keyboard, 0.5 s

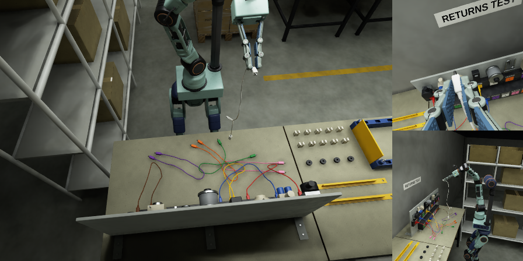R 155 479 531, 8 58 -81, -100 1 -9, 13. Base. Camera 1164, -3 85 53, 100 3 0

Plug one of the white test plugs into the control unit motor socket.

> d4 f1 s33 e4 x13
